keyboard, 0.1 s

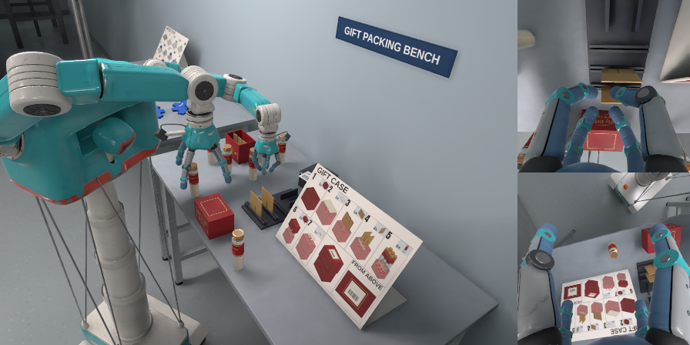R -118 500 751, 0 100 0, 48 0 88, 126, tips 0 -73 123, 72 0 123, 0 72 123, -72 0 123. L 52 736 1127, 0 100 0, 98 0 -22, 24, tips 0 19 123, 19 0 123, 0 -19 123, -19 0 123. Base. Camera 916, 2 56 83, 100 -4 0

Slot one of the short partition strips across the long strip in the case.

L> d2 f11 s9
